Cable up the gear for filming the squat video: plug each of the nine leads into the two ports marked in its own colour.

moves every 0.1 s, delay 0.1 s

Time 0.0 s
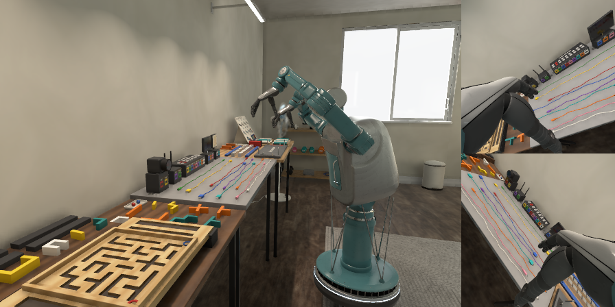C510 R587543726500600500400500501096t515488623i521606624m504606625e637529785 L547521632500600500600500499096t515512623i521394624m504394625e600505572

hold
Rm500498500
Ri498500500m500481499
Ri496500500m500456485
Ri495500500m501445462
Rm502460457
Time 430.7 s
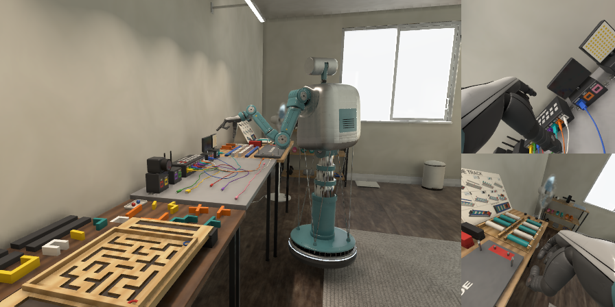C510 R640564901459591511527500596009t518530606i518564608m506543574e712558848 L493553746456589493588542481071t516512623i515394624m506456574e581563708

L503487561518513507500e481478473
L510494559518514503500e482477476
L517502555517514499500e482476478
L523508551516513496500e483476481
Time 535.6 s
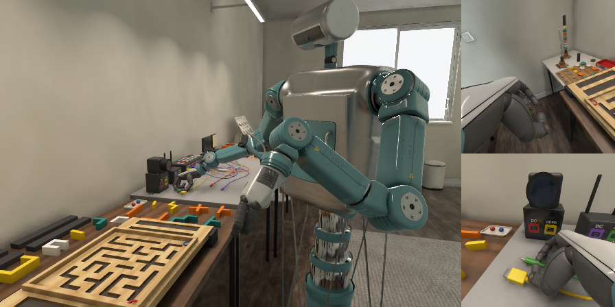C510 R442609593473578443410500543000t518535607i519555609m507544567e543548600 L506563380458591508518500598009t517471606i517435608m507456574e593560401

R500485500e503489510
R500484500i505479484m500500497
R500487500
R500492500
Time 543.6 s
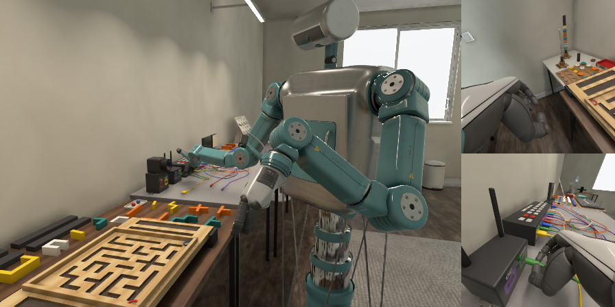C510 R441603640445581519532500595000t517535606i518556609m507545562e519563565 L506563380458591508518500598009t517471606i517435608m507456574e592560401

R494498501500501502500i507474477
R494498502500501502500
R493497502501501502500
R492497502501501502500
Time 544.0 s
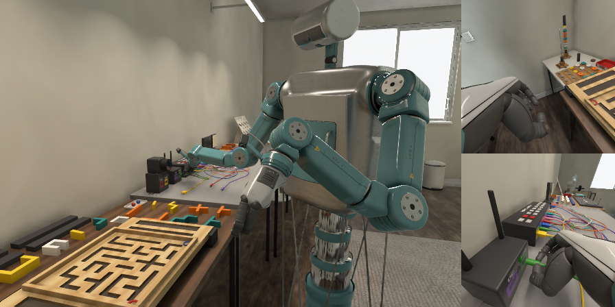C510 R441603640443580520534501594000t516536606i518556609m507545562e519563565 L507563380458591508518500598009t517471606i517435608m507456574e593560401

R491497502501501502500
R492496502
hold
R494496502
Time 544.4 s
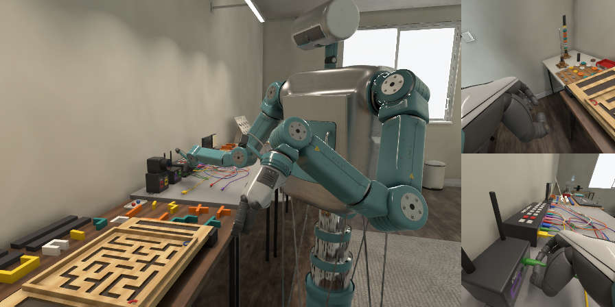C510 R439603640443579521535501594000t515536606i518556609m507545562e518562565 L506563380458591508518500598009t517471606i517435608m507456574e592560401

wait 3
R496498501t503515492i503484490
R498499500t501500500i500499500
R499500500t500499500i500501500
Rt500498500i499502500
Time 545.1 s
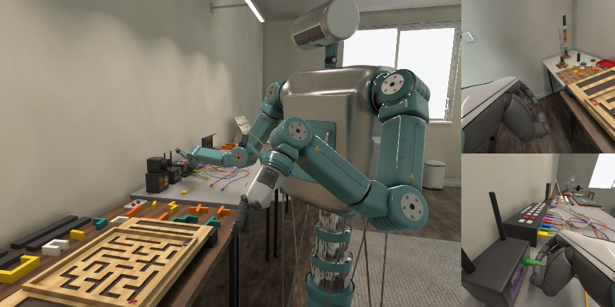C510 R439603640442579521535500594000t515535606i519556610m507545562e518562565 L506563380458591508518500598009t517471606i517435608m507456574e593560401

R500500500t500498500i500502500
R501498499t500497500i500502500
R504494499t501494500i499508499m500499504
R508489498t501496500i499506499m500499506
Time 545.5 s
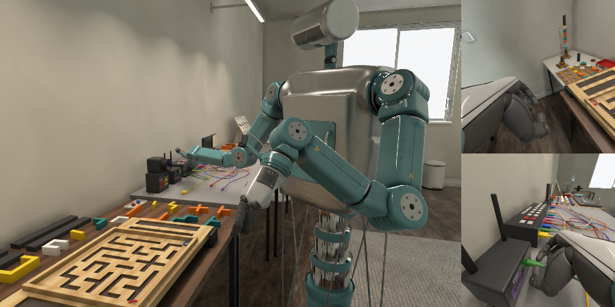C510 R439602640442579521535501594005t515532606i518559610m507545562e519563564 L506563380458591508518500598009t517471606i517435608m507456574e593560401

R513482497t502498500i500504499m500500507
R519477495500501499500m500500506e516509495
R527472493500501498500t501501500i500500499m500500506
R533470491499500498500
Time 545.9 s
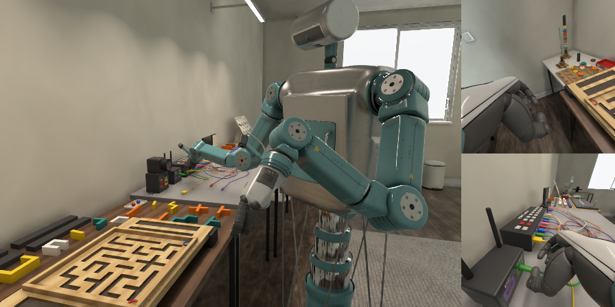C510 R446594639443579522536500593010t517529606i518565608m507544571e525566562 L506563380458591508518500598009t517471606i517435608m507456574e592560401

R538468490498500497500
R541468489498500496500
R539472489499500496500
R534477491499500496500
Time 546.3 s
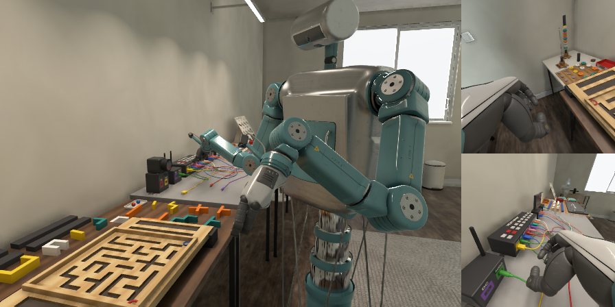C510 R462580634446582520536500593010t517530606i518565608m507544574e534570559 L506563380458591508518500598009t517471606i517435608m507456574e592560401

R525484494499500497500e512502502
R516490496499500498500
R508496498
hold
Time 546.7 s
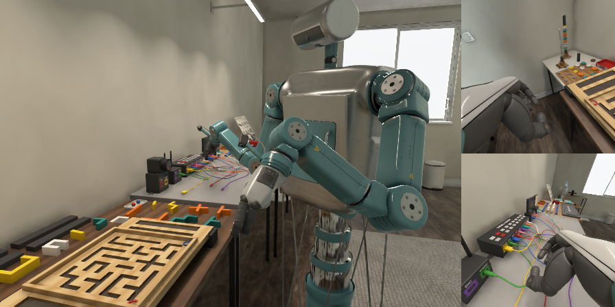C510 R472574631449584519535500594010t517530606i518565608m507544574e537571559 L506563380458591508518500598009t517471606i517435608m507456574e593560401

R500500500
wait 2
Rt501497504i499504506m499500504
Rt501487514i499516515m498505523
Rt502472518i501531517m497528544
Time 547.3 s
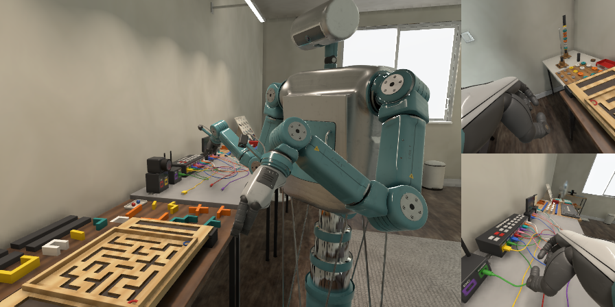C510 R472574631449584519535500594013t518528609i517568612m506543577e537571559 L506563380458591508518500598009t517471606i517435608m507456574e593560401

Rt500465512i503533509m499552544
Rt498472503i502519501m502552527
Rt496485498i503509498m499536507
Rm499518500
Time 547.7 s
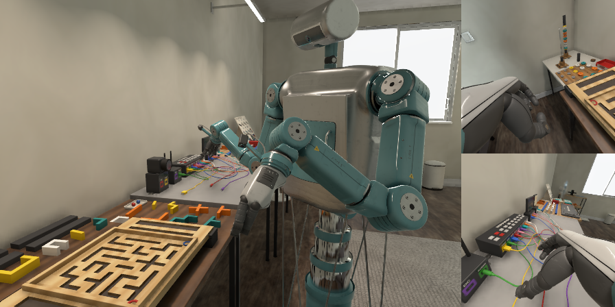C510 R472574631449584519535500594093t517491624i519604625m505594626e537571559 L506563380458591508518500598009t517471606i517435608m507456574e593560401

hold
hold
hold
R500501499500498499500t500507502i500498501m500497500
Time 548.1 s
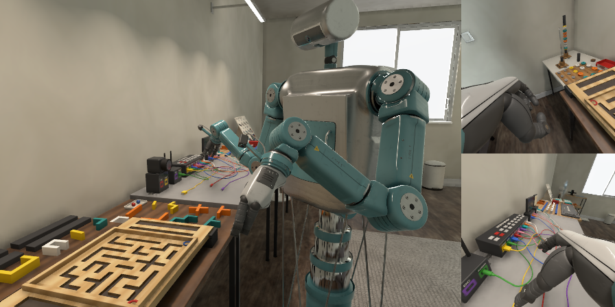C510 R472574631449584519535500594096t515488623i521604625m504606626e537571559 L506563380458591508518500598009t517471606i517435608m507456574e593560401

R499502497499496499500t500513502i500492501m500492500
R497504494499492498500t500515501i500489500m500489500
R495506491499489497500t500511500i500490500m500489500
R494508489499486496500t500508499i500491499m500488500
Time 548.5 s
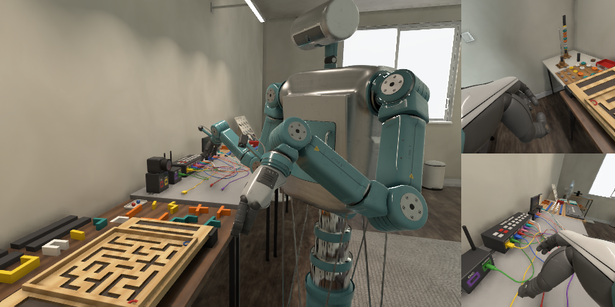C510 R471576629450586513525500597075t515503625i521592626m504595625e539571560 L506563380458591508518500598009t517471606i517435608m507456574e593560401

R493510487499484495500t500510500i500489500m500488500
R492510486499482495500t500512500i500489500m500488500
R492510486499482495500t500511500i500488500m500488500
R492510487499482495500t500509500i500488500m500488500
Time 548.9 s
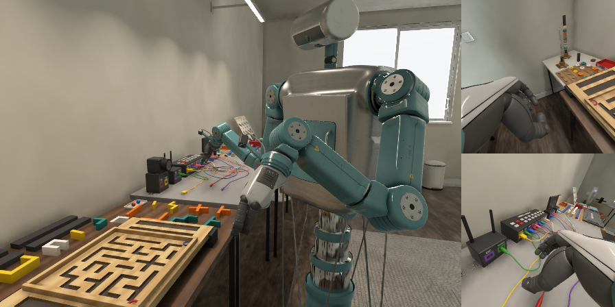C510 R468580622455589499500501600049t515516625i521579626m504580626e544571562 L506563380458591508518500598009t517471606i517435608m507456574e593560401

R492510487500483495500t500509500i500493500m500488500
R492510486501483495500t500503500i500494500m500494500
R492510485501482495500t500503500m500496500e509497512
R492510486501482495500t500503499i500497499m500498499e508497514
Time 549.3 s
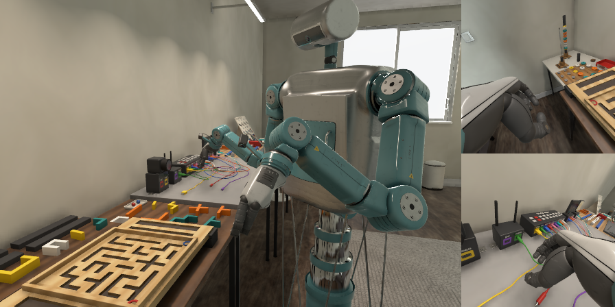C510 R465585616464593490475501597032t515522625i521569626m504570626e547570566 L506563380458591508518500598009t517471606i517435608m507456574e593560401

R492510486501482495500t501511497i500492498m500495498e506496512
R492510485501483495500t500502500i500498500m500499500e504496510
R491510485502483495500t500506499i500496500m500498500
R492510486502482495500t499496501i500504501m500502501
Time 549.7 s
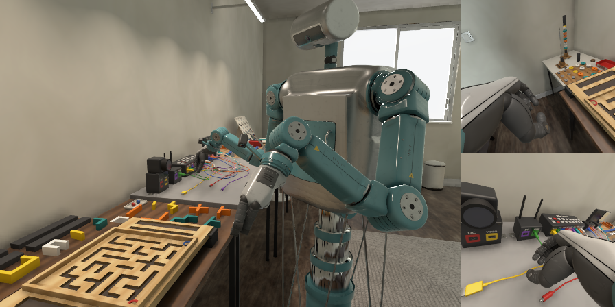C510 R461590609476596483448502585021t515529623i521564625m504566625e549569571 L506563380458591508518500598009t517471606i517435608m507456574e593560401

R492510485502482496500
R492510485503483496500
R492510485504483496500
R492511484503482496500
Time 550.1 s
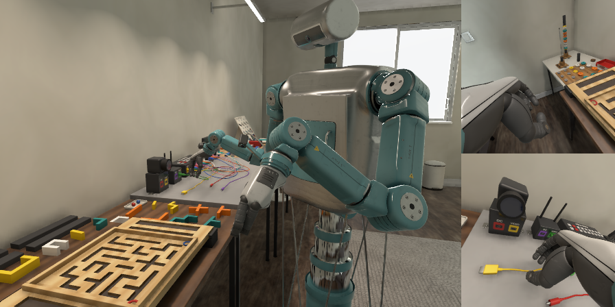C510 R458594602487598483428502569028t515525624i521568625m504568625e550567575 L506563380458591508518500598009t517471606i517435608m507456574e593560401

R492510485503482497500
R493509487503485497500
R494507488503487498500
R495505491502491498500
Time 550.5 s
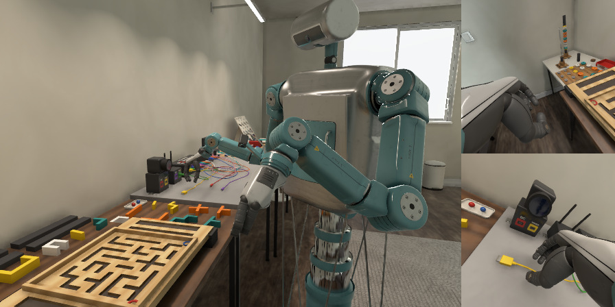C510 R456597597494599485416503554028t515525624i521568625m504568625e549566578 L506563380458591508518500598009t517471606i517435608m507456574e593560401

R497503495501494499500
hold
R500501499
hold
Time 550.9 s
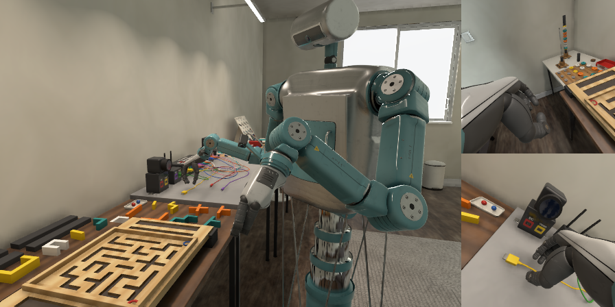C510 R455598596496599486413503549028t515525624i521568625m504568625e549565579 L506563380458591508518500598009t517471606i517435608m507456574e593560401

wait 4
R498502498501498500500
R496505495501495500500
R492509491500492500500
R489512487500489500500
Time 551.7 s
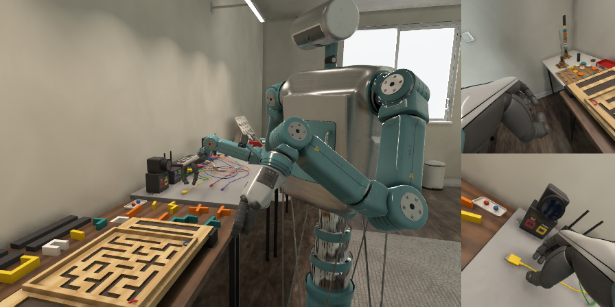C510 R454600594497599486410503543028t515525624i521568625m504568625e548565579 L506563380458591508518500598009t517471606i517435608m507456574e593560401

R489513487500489500500
R491513489500491500500
R495512493500494501500
R498509496
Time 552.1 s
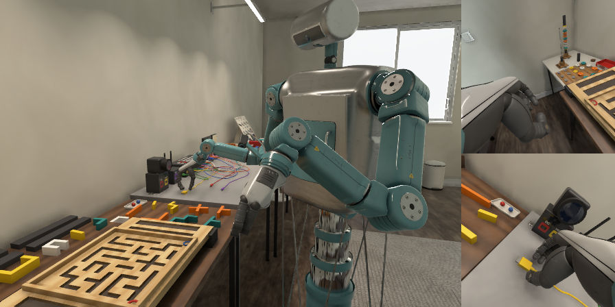C510 R450605590498599486405503532028t515525624i521568625m504568625e545564580 L506563380458591508518500598009t517471606i517435608m507456574e593560401

R499507498
R499504499
hold
R501503499m500502501
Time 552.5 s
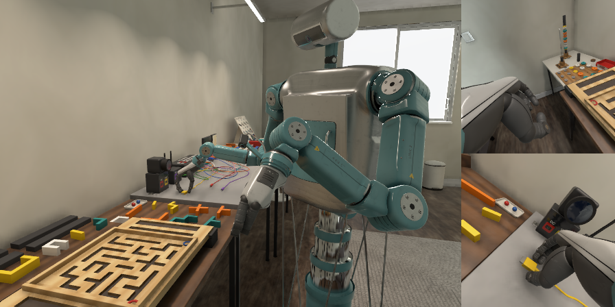C510 R449607589497599486405501531027t515525624i521568625m504567624e545565579 L506563380458591508518500598009t517471606i517435608m507456574e593560401

hold
Rm500503501
Rt500503500i500497500m500499501
Rt500505500i500495500m500497501
Ri500495500
Rt500504500i500495500m500496500
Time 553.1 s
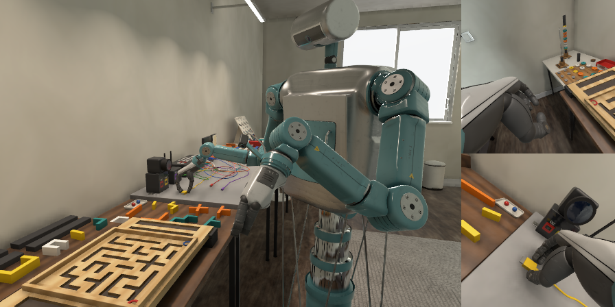C510 R449607589497599487405501531021t515529624i521564625m504565625e545565579 L506563380458591508518500598009t517471606i517435608m507456574e593560401

Rt500504500i500495500m500496500
Ri500495500m500496500
Rt500498500i500500499m500496501
Ri500500499m500496501
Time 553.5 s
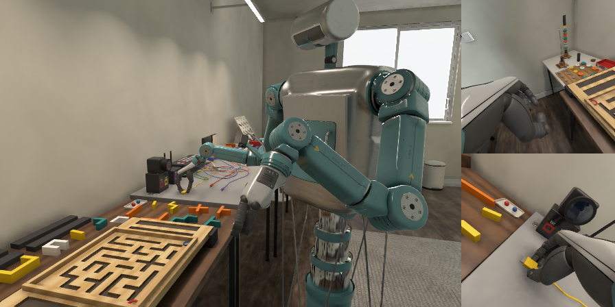C510 R449607589497599486405501531016t515530625i521562626m504561625e545565579 L506563380458591508518500598009t517471606i517435608m507456574e593560401

Rm500496501
Rm500495500
Rt501502500m501500500
Rt501512498i500495499m500499499
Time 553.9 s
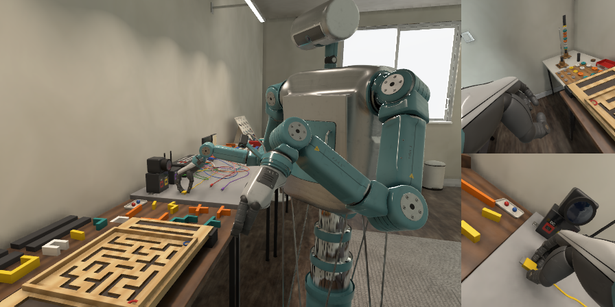C510 R449607589497599486405501530015t515529624i521562625m504557625e545565579 L506563380458591508518500598009t517471606i517435608m507456574e593560401

Rt502520494i499489496m500496497
Rt502523492i499486495m500493497
Rt503522492i499485495
R501502500500500499500
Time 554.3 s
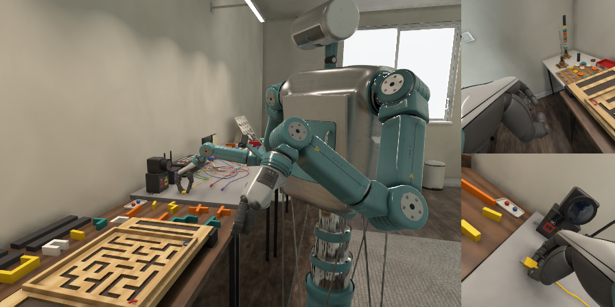C510 R449607589497599486405502530011t515533624i521561625m504556624e545565579 L506563380458591508518500598009t517471606i517435608m507456574e593560401

hold
R501501500t503522492m501493498
R501499500
R501496500
R500491500t502523492i500484494m500492497
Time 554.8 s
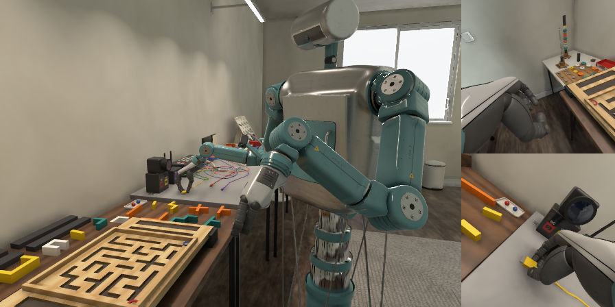C510 R450607589498599486405502530011t515533624i521561625m505556625e545565580 L506563380458591508518500598009t517471606i517435608m507456574e593560401

R500485500t502520493i500486495m500493497
R500483500t501516495i499488496m500494498
R500486500
R500490500
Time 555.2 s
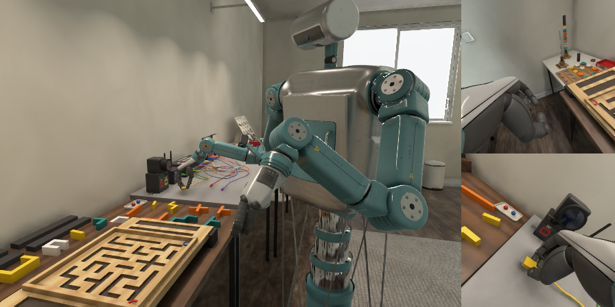C510 R450601589498599486405502530011t515532624i521561625m505556625e545564581 L506563380458591508518500598009t517471606i517435608m507456574e593560401

R500495500t501517494
hold
R500500500
hold
hold
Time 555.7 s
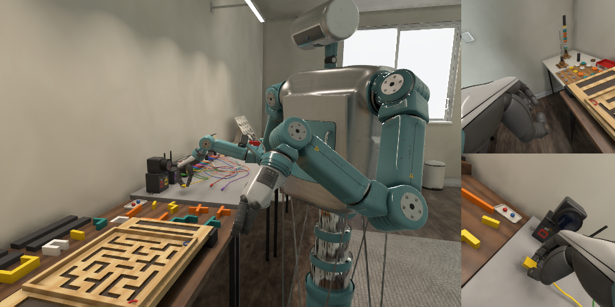C510 R450599589498599486405502530011t515532624i521561625m505556625e544563581 L506563380458591508518500598009t517471606i517435608m507456574e593560401

R500498500499502500500
R500495501499505500500
R500491501499508501500
R500488502498512501500
R501488502498515501500
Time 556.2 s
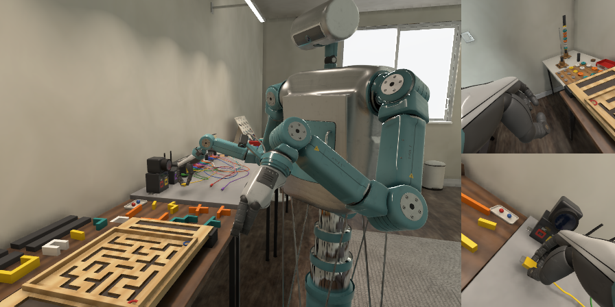C510 R450597589496599485408502539011t515532624i521561625m505556625e544564579 L506563380458591508518500598009t517471606i517435608m507456574e593560401

R501489502498517501500
R501492502499518501500
R501495503499519501500
R501498502499519501500t502520494i500486496m500493497
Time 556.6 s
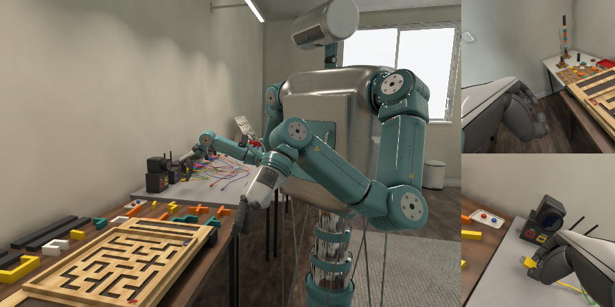C510 R450592590491598484421502561011t515533624i521561625m505556626e543567573 L506563380458591508518500598009t517471606i517435608m507456574e593560401

R501499502500519501500t502517495i500488496m500494497
R500500502500518501500
R501501502500518501500t502518494i499487495
R501500502500519501500
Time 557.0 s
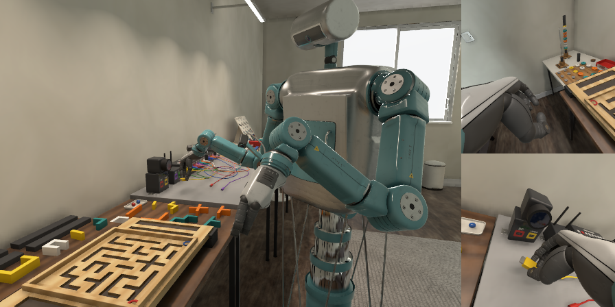C510 R450592591485598487440502580011t515532625i521560626m504556625e540569566 L506563380458591508518500598009t517471606i517435608m507456574e593560401

R501500502500519501500
R501500502500518501500
R501500502500518501500
R500500502500519501500
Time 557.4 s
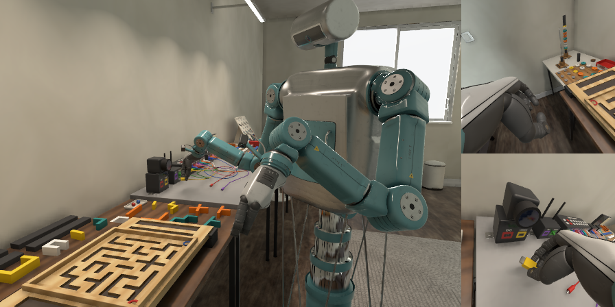C510 R450592593480598491464501593011t515532624i521560626m504556625e536570559 L506563380458591508518500598009t517471606i517435608m507456574e593560401

R500501502500519501500e489500489
R500501502500519502500e490499495
R501500503500518501500
R501501503501518501500
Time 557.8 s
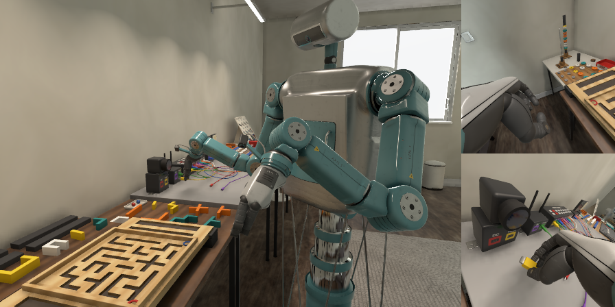C510 R450592594476597497492501600011t515532624i521560626m504556625e531570555 L506563380458591508518500598009t517471606i517435608m507456574e592560401

R500504503501518501500
R499506504501517501500
R498507505501516501500
R495509505500512500500
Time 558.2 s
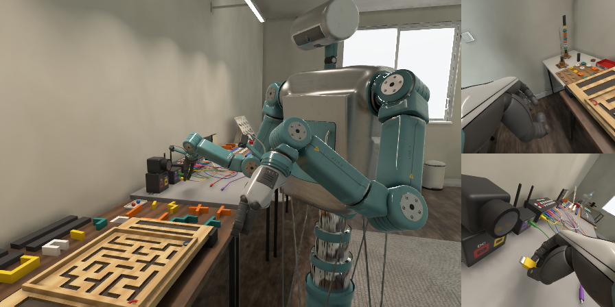C510 R450594596475597505517500598011t515532624i521560626m504556625e525569551 L506563380458591508518500598009t517471606i517435608m507456574e592560401

R491510505500508500500
R490509505500504500500
R490508504500502500500
R492506502
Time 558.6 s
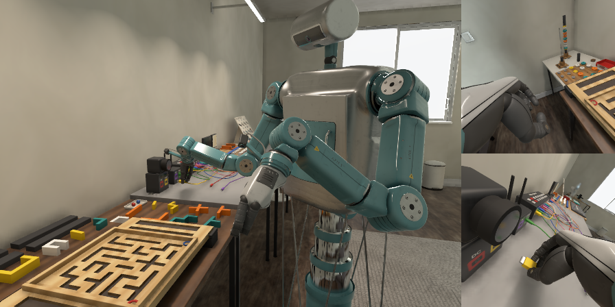C510 R446599598476597508528499596011t515532624i521560626m504556625e520566551 L506563380458591508518500598009t517471606i517435608m507456574e592560401

R494504501
hold
hold
hold
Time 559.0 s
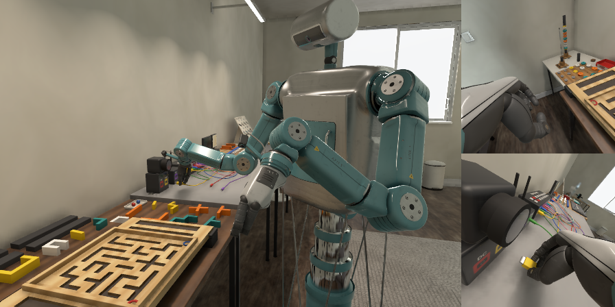C510 R445600598476597508528499596011t515532624i521560626m504556625e519566551 L506563380458591508518500598009t517471606i517435608m507456574e592560401

hold
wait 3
R495500501501501500500
R490500503501502500500
R483500505501503500500
